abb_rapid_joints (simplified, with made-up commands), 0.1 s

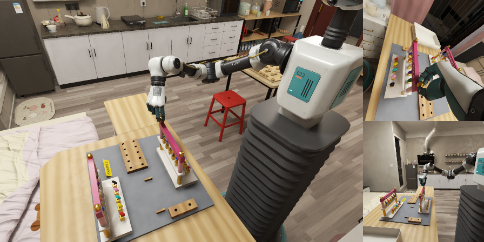R joints 17 53 107 82 -87 -32, 445 -359 230, -3 3 -100, 61 79 1, 11, tips 15 34 124, 24 60 125, 7 58 125, -10 42 56, -22 41 51. Torso joints 452. Base. Camera 814 294 801, -47 -63 -62, -82 56 5
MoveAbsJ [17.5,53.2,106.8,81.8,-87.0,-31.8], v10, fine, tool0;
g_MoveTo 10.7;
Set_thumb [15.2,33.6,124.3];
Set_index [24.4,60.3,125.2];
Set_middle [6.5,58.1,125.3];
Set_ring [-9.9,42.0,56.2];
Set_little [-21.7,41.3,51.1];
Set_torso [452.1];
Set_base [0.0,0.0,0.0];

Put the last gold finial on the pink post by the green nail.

MoveAbsJ [17.2,53.0,106.7,81.5,-86.8,-32.1], v20, fine, tool0;
g_MoveTo 0.0;
Set_thumb [16.2,46.4,120.4];
Set_index [23.0,53.7,123.2];
Set_middle [6.1,51.4,122.5];
Set_ring [-10.0,42.2,55.9];
Set_little [-21.3,41.3,51.0];
Set_base [-0.1,-0.2,0.0];
